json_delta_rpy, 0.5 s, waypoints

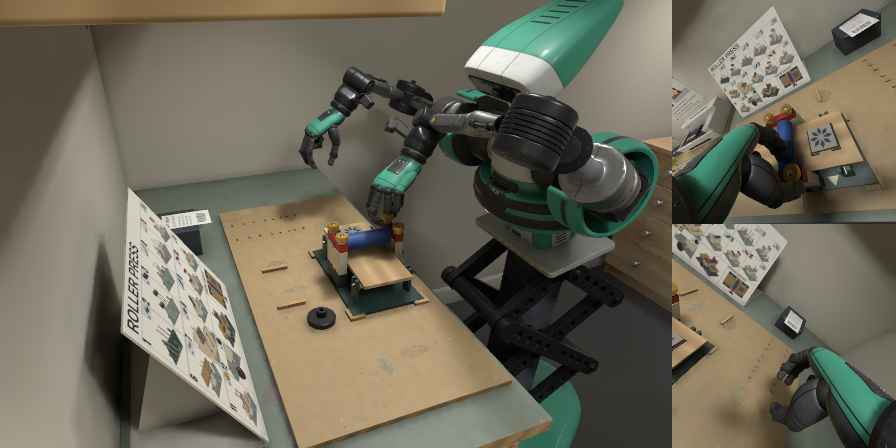R 457 -310 985, 0 0 -100, 100 -1 0, 32, tips 15 24 124, 24 71 125, 6 71 125, -10 41 66, -21 39 59. L 401 -42 946, -1 0 -100, -95 -30 1, 37, tips 21 -17 125, 24 -69 126, 7 -69 125, -10 -40 66, -21 -40 59. Base. Camera 831 767 1415, -32 -82 -47, -93 36 1

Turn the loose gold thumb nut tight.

{"right": {"position": {"x": -0.2, "y": 0.9, "z": 0.5}, "rotation": {"roll": -0.1, "pitch": 0.0, "yaw": 0.0}, "thumb": {"thumb_x": 0.0, "thumb_y": -0.4, "thumb_z": 0.0}, "index": {"index_x": 0.0, "index_y": -0.1, "index_z": 0.0}, "middle": {"middle_x": -0.6, "middle_y": 0.5, "middle_z": -0.3}, "little": {"little_x": 0.2, "little_y": 0.0, "little_z": 0.1}}, "left": {"position": {"x": -10.0, "y": -7.1, "z": -0.3}, "rotation": {"roll": 0.1, "pitch": -0.1, "yaw": -0.3}, "grip": 0.32, "thumb": {"thumb_x": -6.1, "thumb_y": -6.5, "thumb_z": -1.2}, "index": {"index_x": 0.0, "index_y": 0.1, "index_z": 0.0}, "middle": {"middle_x": 0.0, "middle_y": -0.1, "middle_z": 0.0}, "ring": {"ring_x": 0.0, "ring_y": 0.0, "ring_z": 0.1}, "little": {"little_x": 0.1, "little_y": -0.1, "little_z": 0.2}}, "base": {"forward": -0.1, "left": 0.3, "turn_left": 0.0}}
